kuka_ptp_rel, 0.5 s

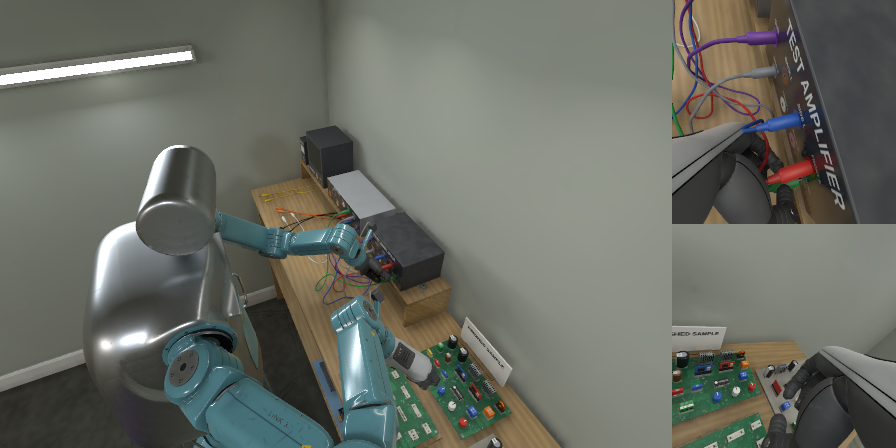R joints 122 63 -116 137 59 -94 133, 435 -300 1023, 17 12 -98, 58 -82 0, 11, tips 17 28 106, 18 66 108, 7 43 74. L joints 51 9 -47 99 23 -96 168, 563 9 946, 60 -64 -49, 0 -60 80, 0, tips 14 -36 106, 18 -56 109, 6 -46 62. Torso joints 306. Base. Camera 165 -598 1743, 28 73 -62, 92 -39 -4

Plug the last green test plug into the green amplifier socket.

R: PTP_REL {A1 -0.03, A2 -0.06, A3 0.00, A4 -0.10, A5 0.01, A6 0.04, A7 -0.03}
R: GRIP(11.6)
L: PTP_REL {A1 0.49, A2 -0.31, A3 0.16, A4 -1.17, A5 -0.11, A6 0.34, A7 -0.34}
L: GRIP(0.5)
